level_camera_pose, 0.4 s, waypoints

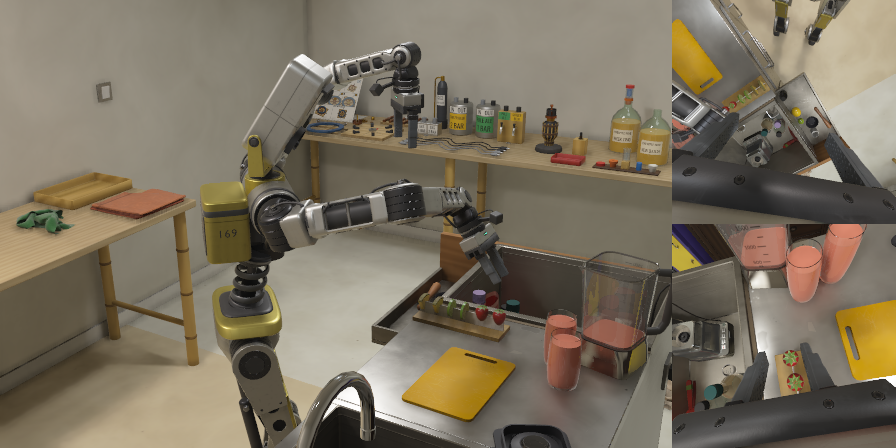R 386 794 1756, 48 82 -31, -52 -1 -85, 42. L 167 489 1947, 0 100 0, -21 0 98, 110. Base. Camera 956, -1 35 94, 100 2 0
R597698689548582469448499415042 L542622737500600500479500598110 B500500500

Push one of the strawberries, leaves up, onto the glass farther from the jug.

R597711690549582470448500415042
